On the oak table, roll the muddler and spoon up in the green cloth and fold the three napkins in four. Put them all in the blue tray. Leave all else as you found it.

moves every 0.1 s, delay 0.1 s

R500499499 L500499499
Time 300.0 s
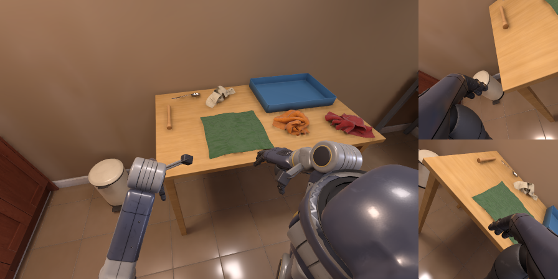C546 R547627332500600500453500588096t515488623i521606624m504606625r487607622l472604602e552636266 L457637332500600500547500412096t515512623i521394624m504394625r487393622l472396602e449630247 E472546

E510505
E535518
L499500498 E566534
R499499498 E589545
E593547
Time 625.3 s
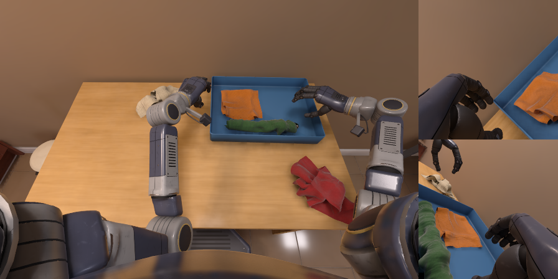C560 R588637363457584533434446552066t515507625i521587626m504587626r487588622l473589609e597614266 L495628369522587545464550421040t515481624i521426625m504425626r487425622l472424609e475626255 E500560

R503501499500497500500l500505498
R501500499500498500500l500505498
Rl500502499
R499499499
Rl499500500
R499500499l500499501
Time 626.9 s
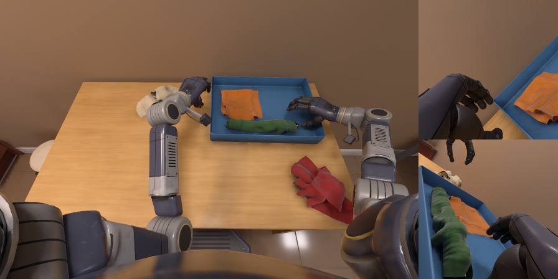C560 R589652363455584531431445548080t515499625i521594625m504594626r487595622l472596607e597611272 L495628369522587545464550421040t515481624i521426625m504425626r487425622l472424609e475626255 E500560

R497504498501500501500
R497502498
R496500499501500501500
R495498499501500502500
R494498498502500503500
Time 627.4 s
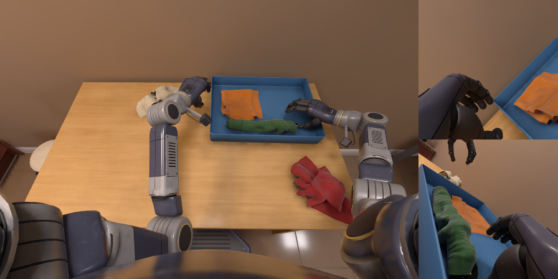C560 R588654363453582533433443547080t515499625i521594625m504594626r487595622l472596607e596612272 L495628369522587545464550421040t515481624i521426625m504425626r487425622l472424609e475626255 E500560

R493498498502500503500
R493498498502500502500
R493498498502500502500
R494498498502500503500
R494498498502500503500
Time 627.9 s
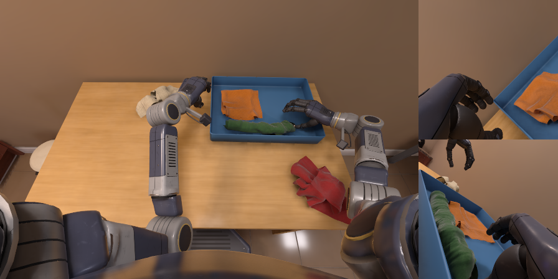C560 R585653363449578536436438545080t515499625i521594625m504594626r487595622l472596607e594614271 L495628369522587545464550421040t515481624i521426625m504425626r487425622l472424609e475626255 E500560

R495499499
R496499499
hold
hold
hold
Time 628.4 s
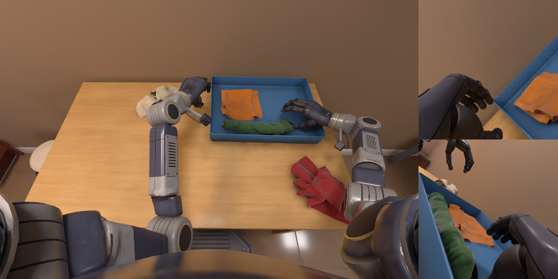C560 R583653363448577537437436544080t515499625i521594625m504594626r487595622l472596607e593615271 L495628369522587545464550421040t515481624i521426625m504425626r487425622l472424609e475626255 E500560

R501497499
R503495499499500499500
R505493499498500497500
R505492499498500496500
R505490498498500496500
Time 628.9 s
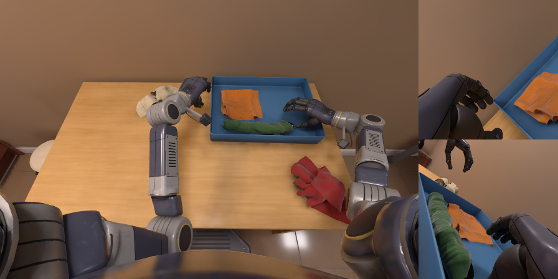C560 R585651363450579535435439545080t515499625i521594625m504594626r487595622l472596607e594614270 L495628369522587545464550421040t515481624i521426625m504425626r487425622l472424609e475626255 E500560

R503487498498501497500r500499500l500499500
R501482498497502496500t500504500i500498500m500499499
R500478497497503496500t500502500m500498500r500498500
R500475495497503495500t500507501i500496501m500498500
R500475494496504495500t500501500i500499500m500498500r500498500l499502499e506499489
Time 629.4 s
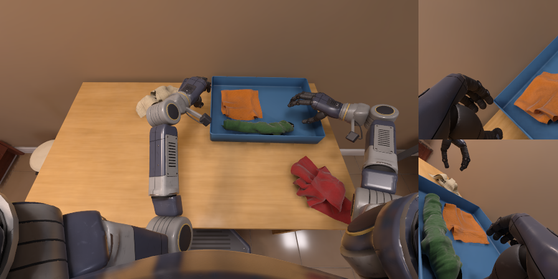C560 R587643362457584532433446551076t515502625i521593625m504593625r487594622l473592608e596614267 L495628369522587545464550421040t515481624i521426625m504425626r487425622l472424609e475626255 E500560

R500478494496505495500t500504500i500498500e506498490
R501482493496505495500t500499499i500500499r500498500l499502500e504499491
R502486489496505495500t500502500i500499500m500498500
R503488484495506495500t500508500i500496500m500495500l499501500
R504489478494507494500t500499500i500499500m500499500r500499500
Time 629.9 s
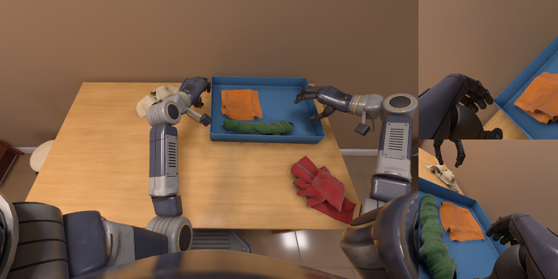C560 R589633357469591529433458561071t515505625i521590625m504591625r487591622l472592608e598614261 L495628369522587545464550421040t515481624i521426625m504425626r487425622l472424609e475626255 E500560

R505489474494507493500t500498500i500501500r500498500l500499501
R506490471493508493500i500501500m500501500
R506491468492509494500t500499500r500498500l500498501
R506491466492509494500t500506500i500496500m500498500e498503479
R507491465492509494500t500501500i500497500r500498500e499502480
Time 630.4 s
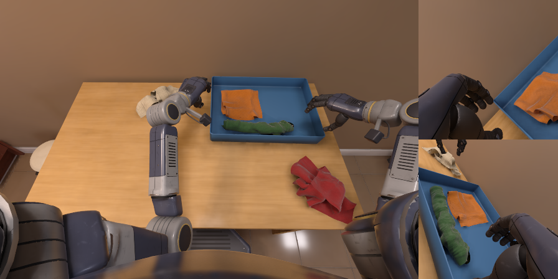C560 R593628342484597520440475576069t515505625i521589626m504590625r488589622l472590609e596618250 L495628369522587545464550421040t515481624i521426625m504425626r487425622l472424609e475626255 E500560

R507492465492508494500t500504500m500498500e498502483
R507493466492508495500t501510500i500494500m500495500r500498500l500499500e497502485
R507494468493508496500t500501500i500499500m500499500e497501486
R506495471493507496500t500506500i500495500m500497500r500498500l500498500
R505496475494505497500t500495500i500502500m500500501
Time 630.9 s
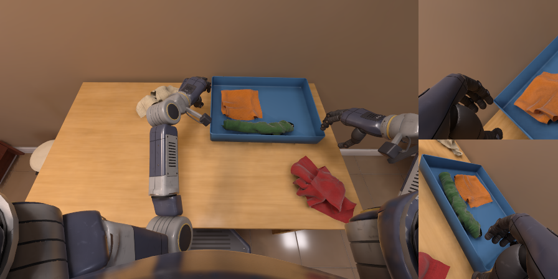C560 R598624323496600507452492587057t515512625i521584626m504586625r488587622l472589609e594619240 L495628369522587545464550421040t515481624i521426625m504425626r487425622l472424609e476626255 E500560

R504496479495504498500t500497500i500501500m500499500
R502497485496503498500r500499500l500499500
R501498490498502499500
R500499495499501500500
hold
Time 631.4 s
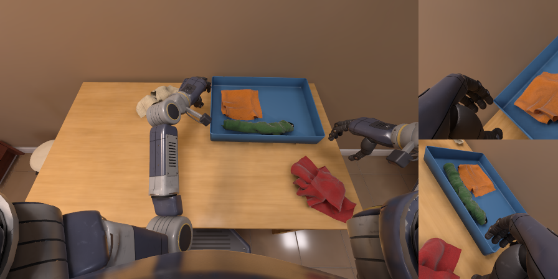C560 R600623314500600500458500591060t515509625i521585626m504585625r488585622l473587609e593619236 L495628369522587545464550421040t515481624i521426625m504425626r487425622l472424609e476626255 E500560

hold
hold
L504499492501502500500
L510498484502505500500r500501500
L514497478503507499500
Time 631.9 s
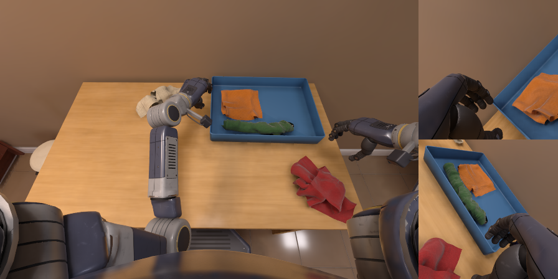C560 R600623314500600500458500591060t515509625i521585626m504585625r488585622l473587609e593619236 L496628367522586545462551423040t515481624i521426625m504425626r487425622l472424609e475626254 E500560

L516497474503508498500
L519497471503509497500e477507482
L522498468503510497500t500499500m500501500e473507483
L525498466504512497500i500501500
L526498465504512497500
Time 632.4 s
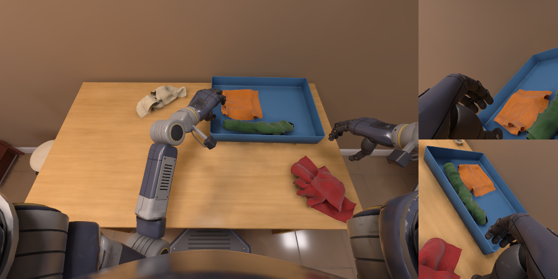C560 R600623314500600500458500591060t515509625i521585626m504585625r488585622l473587609e593619236 L508627352534582546451557434040t515480624i521426625m504426626r487426622l472424609e462631245 E500560

L526498464503512497500
L527498464503513496500
L527499466503513496500
L526500468503513496500
L526500471503512496500
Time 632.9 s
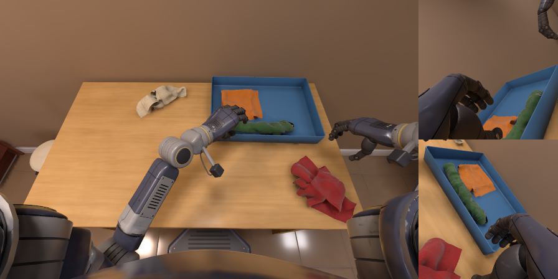C560 R600623315500600500458500591060t515509625i521585626m504585625r488585622l473587609e593619236 L524626332549577541441564451038t515480624i521427625m504426626r487426622l472424609e443632241 E500560

L525501473503512496500t500499500m500501500r500501500l500501500
L527504473503513495500
L529507473503513495500
L531509473502514495500i500501500
L532511473502515495500i499500500r500501500
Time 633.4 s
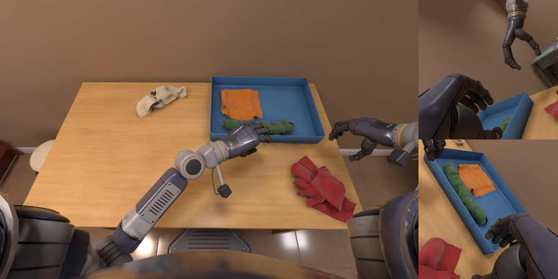C560 R600623315500600500458500591060t515509625i521585626m504585625r488585622l473587609e593619236 L541628317564570531437572470037t515479624i521427625m504427625r487426622l472424609e439632242 E500560

L532512473502515494500i500501500
L532513474502515494500m500501500l501501500
L530513477502514494500
L528513479501513495500
L524512481501511496500t500495499i500502499m500501499l500501500
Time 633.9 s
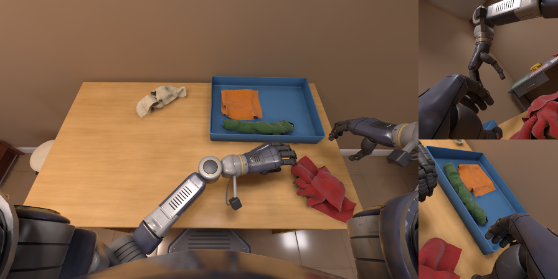C560 R600623315500600500458500591060t515509625i521585626m504585625r488585622l473587609e593619236 L559635303578562513439579490036t515479624i521428625m504428625r487427622l473425609e449632242 E500560

L519509485501509496500t500499500i499500500m500501500r500501500
L513506489500507497500t500496500i500502500m500502500
L508504493500504498500t500501501i500500501m500500501
L503502496t500501500m500499500
hold
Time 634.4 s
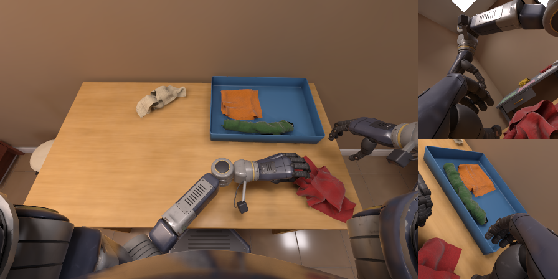C560 R600623315500600500458500591060t515509625i521585626m504585625r488585622l473587609e593619236 L568640297582557503443582498032t515476624i521429625m504429626r487428622l473426609e458631242 E500560

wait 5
L499500499
hold
hold
hold
L504503499500501499500
L509508499500502497500
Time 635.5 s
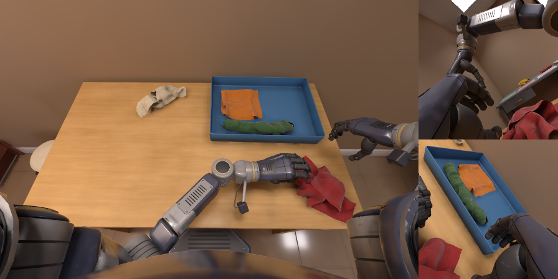C560 R600623315500600500458500591060t515509625i521585626m504585625r488585622l473587609e593619236 L568640296582557503443582498034t515478624i521429626m504428625r487428622l473426609e459631242 E500560

L514511499500502496500
L517512499500501496500
L517511499500501496500
L515509498500501497500
L513506498500501498500
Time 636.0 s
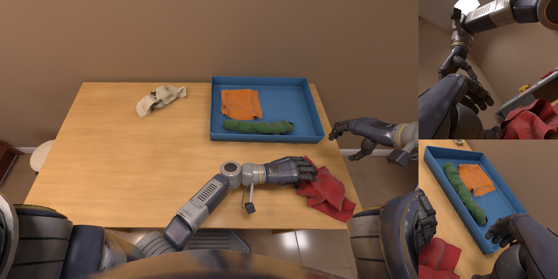C560 R600623315500600500458500591060t515509625i521585626m504585625r488585622l473587609e593619236 L577645296586551500449586499034t515478624i521429626m504428625r487428622l473426609e469629244 E500560

L511504498
L509503498
L508503498
L507502498
L507500499i500502500r500502500l500502500
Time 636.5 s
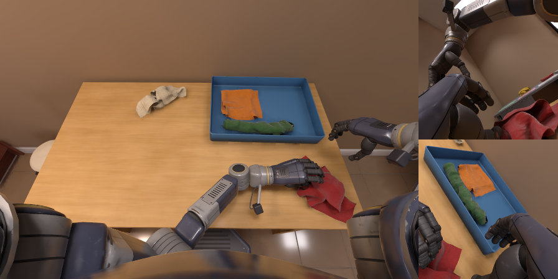C560 R600623315500600500458500591060t515509625i521585626m504585625r488585622l473587609e593619236 L583648296587550500450587500034t515478624i521429626m504428625r487428622l473426609e475627246 E500560

L507500499i500501500m500501500r500501500l500501500
L507499499i500501500m499500500r500502500l500502500
L506499499t500496499i500503499m500501499r500505500l500506500
L505499499t500498500i500501500m500502500r500501500l500501500
L504499498t500496500i500503500m500501500r500504500l500505500
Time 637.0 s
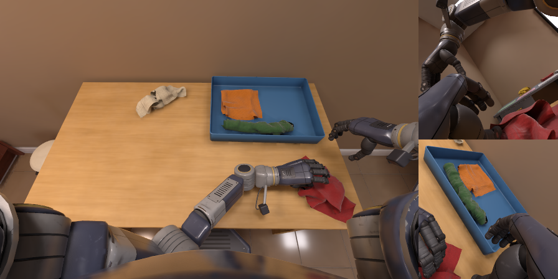C560 R600623315500600500458500591060t515509625i521585626m504585625r488585622l473587609e593619236 L588649296587550500450587500033t515477624i521431626m504429625r487431622l472429609e479625247 E500560

L502499498t501491499i500505499m500502500r500503500
Lt500501500i500499500m500501500r500498500l500498500
hold
Lt499505501
hold
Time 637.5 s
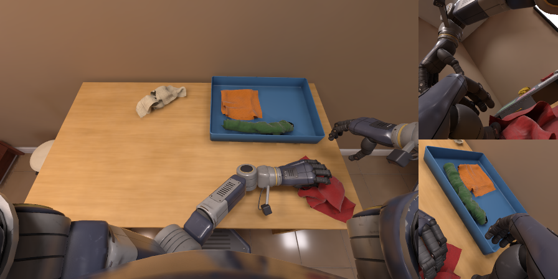C560 R600623315500600500458500591060t515509625i521585626m504585625r488585622l473587609e593619236 L589648295587550500450587500027t515474624i521432625m504431625r487432622l472430609e480624247 E500560

hold
L500500500t500498500i500502500r500506500l500506500
L501500499t501491498i500505499m500502499
L502500499t500498500i500501500m500500501
Lt501490498i500505499m500503500
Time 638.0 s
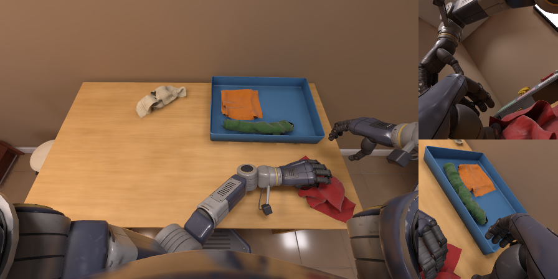C560 R600623315500600500458500591060t515509625i521585626m504585625r488585622l473587609e593619236 L590649295587550500450587500023t516471624i521434625m504432625r487435622l472434609e480624247 E500560

L500499499t499501501i500501501r500499500l500499500
Lt500498500i500502500m500502500r500502500l500502500
Lt500491498i500506499m500503499r500503500l500503500
L500498499t500499500i500502500m500501500
Lt501491497i500506498m500503499r500503500l500503500
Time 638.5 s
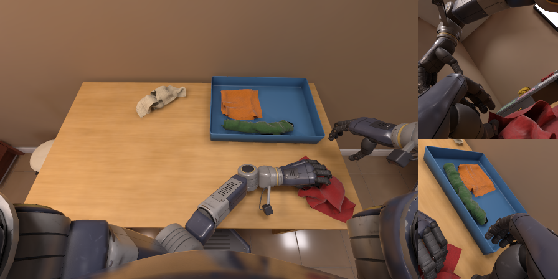C560 R600623315500600500458500591060t515509625i521585626m504585625r488585622l473587609e593619236 L590649295587550500450587500013t516465623i521439625m504435625r487438622l472436609e481624248 E500560

Lt499505502i500498501m500502501r500498500l500498500
Lt500500501i500501500m500500501r500502500l500502500
Lt499504502i500499501m500502501r500500499l500499500
Lt500496499i500503499m500502499r500505500l500504500
Lt501487496i500507498m500505498r500504500l501504500
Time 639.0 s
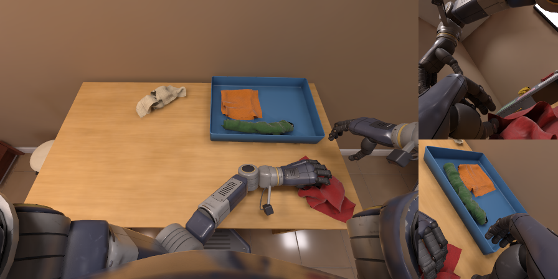C560 R600623315500600500458500591060t515509625i521585626m504585625r488585622l473587609e593619236 L590649295587550500450587500012t515466624i521440625m504437626r487440621l472438609e481624248 E500560

Lt500501501i500500501m500502500r500499500l501499500
Li500498501
Lt499509502i500496501l500497500
hold
Lt500501500
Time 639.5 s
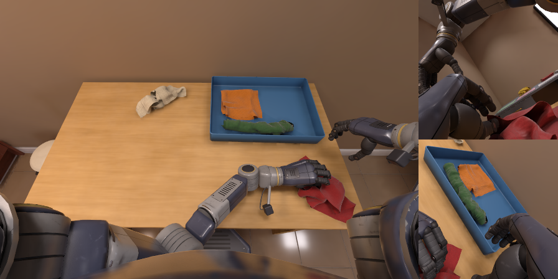C560 R600623315500600500458500591060t515509625i521585626m504585625r488585622l473587609e593619236 L590649295587550500450587500011t515466624i521440625m504440625r487440621l473437609e481624248 E500560

Lt500496500i500503500m500504500r500503500l500504500
Lt500495500i500504500m500505500r500505500l500505500
Lt500495500i500504500m500505500l500506500
Lt500495500i500505500m500506500r500505500l500506500
Lt500496500i500505500m500505500r500505500l500506500
Lt500496500i500505500m500506500r500505500l500506500
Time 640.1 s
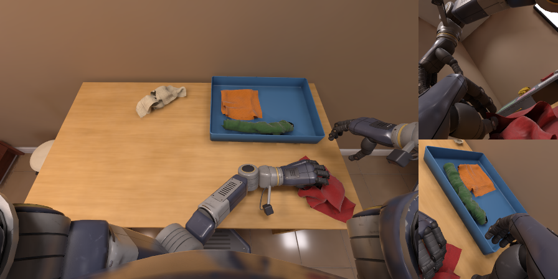C560 R600623315500600500458500591060t515509625i521585626m504585625r488585622l473587609e593619236 L590649295587550500450587500002t515461624i521444625m504445626r487445621l472444610e481624248 E500560

Lt500495500i500505500m500506500r500505500l500505500
Lt500494500i500506499r500505500
Lt500493499i500507498
Lt501492497m500504498
Lt502481493i498511496m501507496
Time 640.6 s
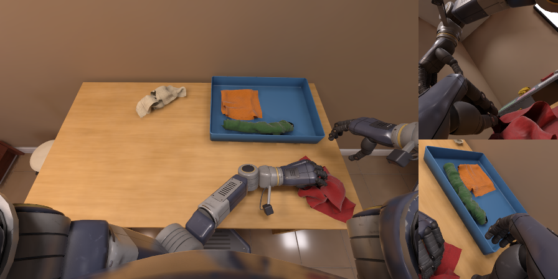C560 R600623315500600500458500591060t515509625i521585626m504585625r488585622l473587609e593619236 L590649295587550500450587500000t515460626i522448626m504451627r487452622l472451610e481624248 E500560

Lt503471487i498516493m501510495
Lt504468485i498518492m501510494
hold
hold
L498495500501499501500
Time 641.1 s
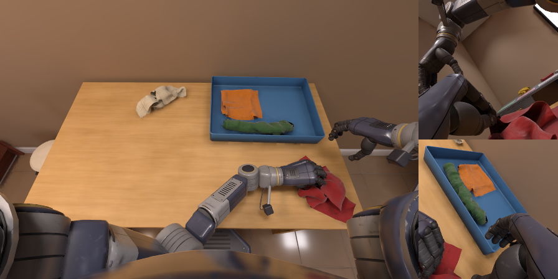C560 R600623315500600500458500591060t515509625i521585626m504585625r488585622l473587609e593619236 L590649295587550500450587500000t514458625i518449626m502453626r487453622l472451610e481624248 E500560

L497491500501499502500
L495488499500499502500
L494486500500498503500
L494483500500497503500
L493482500500497503500m503508496
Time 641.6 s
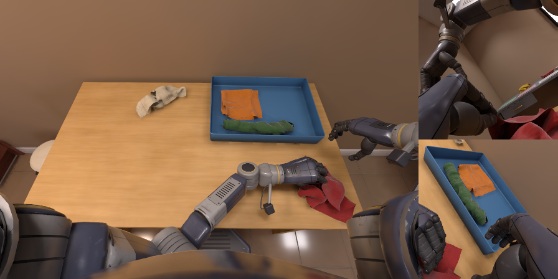C560 R600623315500600500458500591060t515509625i521585626m504585625r488585622l473587609e593619236 L589644296585553502447585499000t514457625i519449626m502453625r487453622l472451610e478626245 E500560

L491480501500497503500
L489478501499497503500
L486474501498497503500m499509495
L483470502498497503500
L481469503497497503500
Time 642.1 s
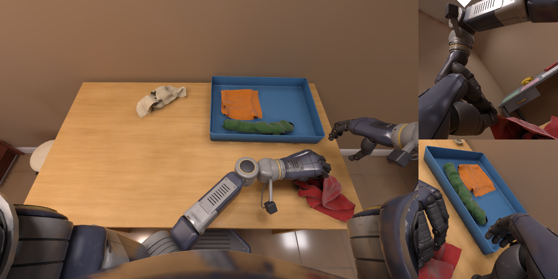C560 R600623315500600500458500591060t515509625i521585626m504585625r488585622l473587609e593619236 L583632297581558506442581494000t515457625i519448626m507452626r487453622l472451610e470628244 E500560

L481469503496497502500
L482472502496497502500
L484476502496497502500
L488482501497498501500
L492487500498499501500
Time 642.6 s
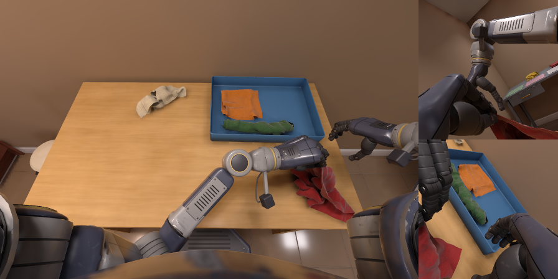C560 R600623315500600500458500591060t515509625i521585626m504585625r488585622l473587609e593619236 L574617299577563507438577486000t515457625i519448626m505453626r487453622l472451610e466630243 E500560

L496493500
hold
L499500499
hold
hold
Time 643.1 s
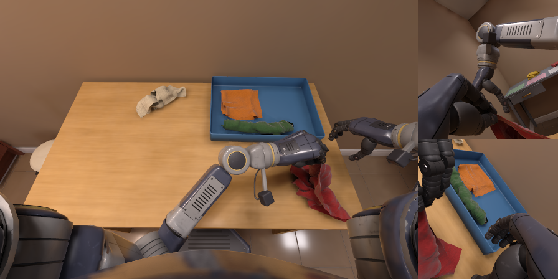C560 R600623315500600500458500591060t515509625i521585626m504585625r488585622l473587609e593619236 L572614300577564506438577484000t515457625i519448626m505453626r487453622l472451610e466630243 E500560

hold
L499499498
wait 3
R499498499 L493492500499499500500
R499497499t500499500 L487485501499498499500
R499497499499501501500t500503500i500498500m500499500 L481480502499497499500
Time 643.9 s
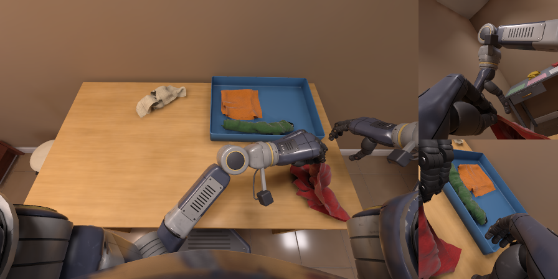C560 R600623315500600500458500591060t515509625i521585626m504585625r488585622l473587609e593619236 L570611300577564507438577482000t515457625i519448626m505453626r487453622l472451610e465630243 E500560

R499496499499501503500t500500499i500499500 L477476503498496500500
R500495499499501503500t500504500i500497500m500498500 L474472504498496500500
R500495499498501503500t500499500i500500499m500499500r500499500 L472469505498496499500e503499498
R499495499498501504500i500501500m500501500 L470467505498495499500
R500495499498501505500i500501500m500501500 L469466505498495499500
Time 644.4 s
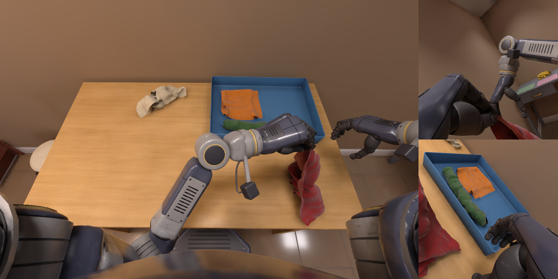C560 R600621314494600497459500591057t515511625i521583625m504583625r488585622l473587609e595618237 L557597302577563510441577475000t515457625i519448626m505453626r487453622l472451610e464630243 E500560

R500494499498502505500 L468467506498495499500
R499494500498502505500l500499500 L468468507498495499500
R499495500498502505500t500504500i500497500m500499500 L469470506498495498500
R499494499498502506500t500501500i500499500r500499500l500499500 L471472506498495499500
R497494499497503508500t500504500i500497500m500498500 L471472507498496499500e528489513
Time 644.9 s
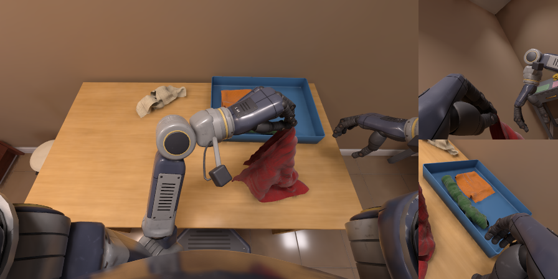C560 R600618315484599494463500593056t515511625i521582625m504584625r488584622l473586609e598616239 L540579306577562516446577466000t515457625i519448626m505453626r487453622l472451610e470629246 E500560

R493494500496503509500t500500499i500499500m500499500r500498500l500499500 L470472508498496499500e531486518
R489493501496503511500i501500500m500499500 L469472509498496499500e530483525
R486492502496505513500t500500499i500499500r500498500l500498500 L468471510499495499500e529480531
R483492502495506514500t500500501i500499500m500499500l500499500 L468472511499495499500e527477535
R481493501495505515500t500501501i499500500l500499500 L469473510498496499500
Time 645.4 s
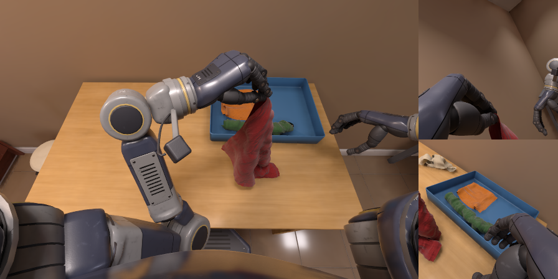C560 R594614315463592488470500595054t515513624i521581625m504582625r488582622l473584609e599615242 L523563312577561521451577459000t516457625i519448626m505454626r487453622l472451610e485620258 E500560

R479494501496505516500i500499500m500498500r500499500 L470474509499496498500
R478494501496506516500t500500499m499500500r500499500l500499500 L471477509499496499500e505478539
R477495501497506515500t500505499i500497500m500499500 L474480507499496499500e492484539
R477497501497505514500t500501500i500499500m500498500r500499500l500499500 L476482506499497499500e485490536
R477499501497504513500t500504500i500498500 L478486504499497499500e482493529
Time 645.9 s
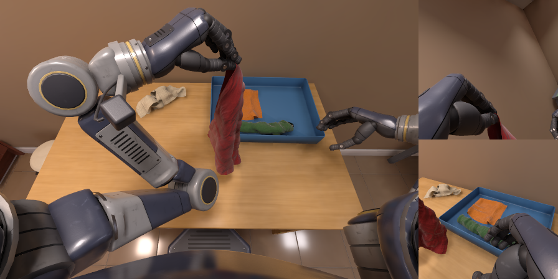C560 R581611317436576487480500598050t515515624i521579625m504581625r488581622l473583609e594619243 L508551318576559525456577454000t516457625i519448626m505454625r487453622l472451610e490608279 E500560

R477500501498505512500t500499500i500499500m500499500r500499500l500499500 L481489502499497499500e482495523
R474501501499505511500i501500500m500499500 L483491501500497499500e482496519
R470502500499505511500t500499500i500501500r500499500 L483490501500497499500e482496518
R468502500499505512500i500501500 L483491501500497499500e481496517
R467502501499505512500t500501500i500499500r500499500l499499500 L483492501500498499500e481497516
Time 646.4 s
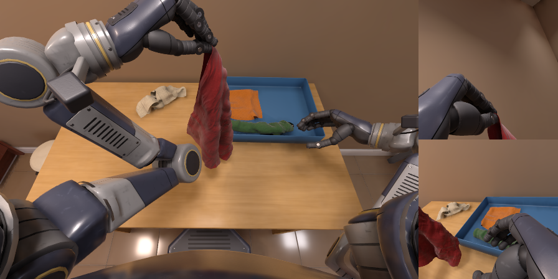C560 R566611318419558492489500599048t515515624i521579625m504579625r488580622l473582609e581626242 L498545320576559529460577450000t516457625i519448626m505454625r487453622l472451610e480604293 E500560

R467502501499505511500i500499500m500499500 L485493501499498499500e484496513
R469502501499505510500r500499500 L487494501499498499500e487495510
R472501500500504509500 L488495500500498500500e488497509
R477501500500503507500t500501500i500499500l500499500 L490495499500498500500e488498508
R483501499500502504500 L493496499e489500505
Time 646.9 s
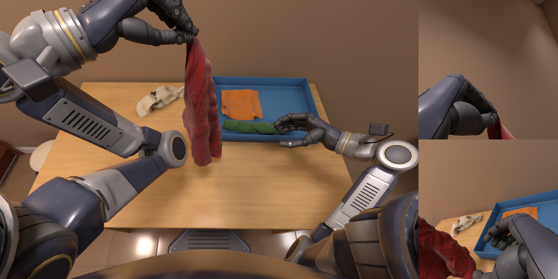C560 R550612319409541499498500600047t515516624i521578625m504578625r488579622l472581609e559632241 L491542321575558532462577448000t516457625i519448626m505454625r487453622l472451610e472602300 E500560

R489501499500501503500 L496498499e491502503
R495500499
R499500499 L500499499
hold
hold
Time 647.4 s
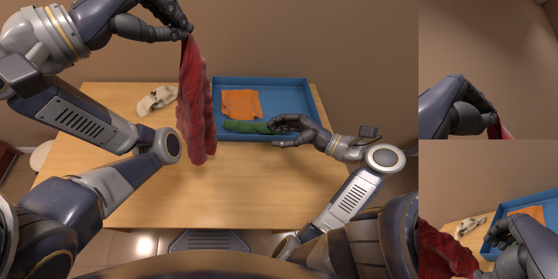C560 R546612319407537500500500600046t515516624i521577625m504578625r488579622l472580609e551632241 L490541321575558532463577447000t516457625i519448626m505454625r487453622l472451610e468602302 E500560

hold
hold
L499500499500499500500
hold
hold
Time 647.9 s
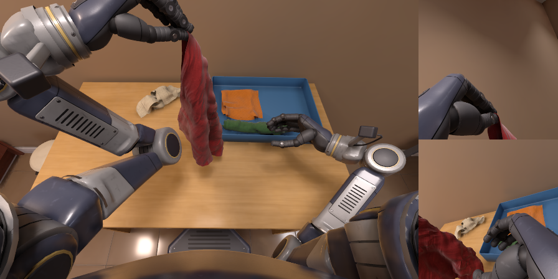C560 R546612319407537500500500600046t515516624i521577625m504578625r488579622l472580609e551632241 L490541321574558533463576447000t516457625i519448626m505454625r487453622l472451610e469602302 E500560

hold
hold
hold
hold
hold
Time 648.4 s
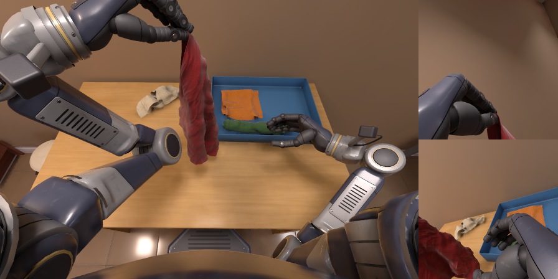C560 R546612319407537500500500600046t515516624i521577625m504578625r488579622l472580609e551632241 L490541321574558533463576447000t516457625i519448626m505454625r487453622l472451610e468602302 E500560

hold
hold
hold
hold
hold
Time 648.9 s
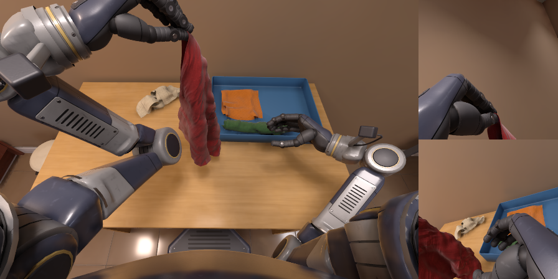C560 R546612319407537500500500600046t515516624i521577625m504578625r488579622l472580609e551632241 L490541321574558533463576447000t516457625i519448626m505454625r487453622l472451610e468602302 E500560

hold
hold
hold
hold
hold
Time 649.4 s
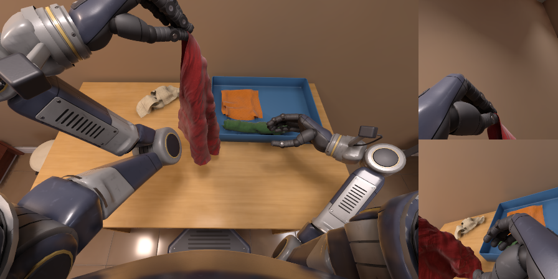C560 R546612319407537500500500600046t515516624i521577625m504578625r488579622l472580609e551632241 L490541321574558533463576447000t516457625i519448626m505454625r487453622l472451610e468602302 E500560

hold
hold
hold
hold
hold
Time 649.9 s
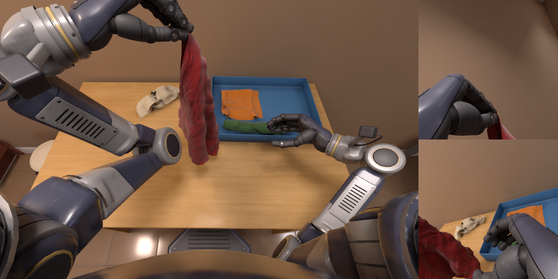C560 R546612319407537500500500600046t515516624i521577625m504578625r488579622l472580609e551632241 L490541321574558533463576447000t516457625i519448626m505454625r487453622l472451610e468602302 E500560

hold
hold
hold
hold
hold
